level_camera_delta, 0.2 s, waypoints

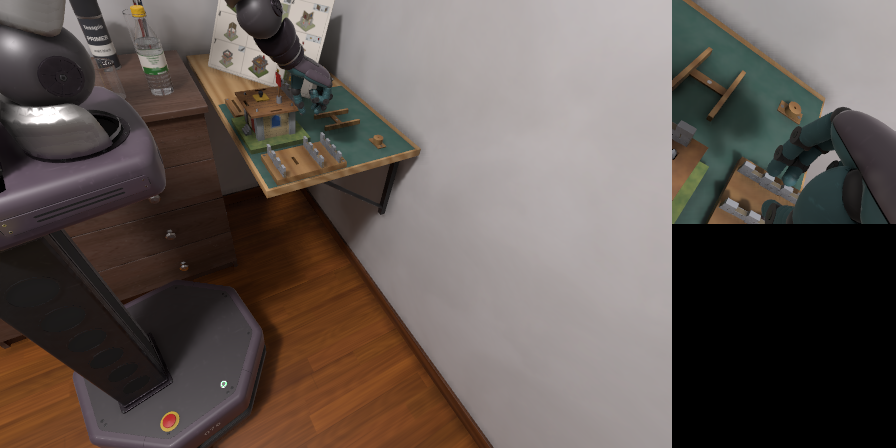R -30 371 722, -3 100 6, 88 0 48, 18, tips 15 30 124, 24 64 126, 6 64 125, -10 40 66, -22 39 59. Base. Camera 1293, 6 73 68, 100 -9 0

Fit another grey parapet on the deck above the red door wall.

R515553473502500501501t500500500i500500500m500500499r500500500l500500500 B500500500
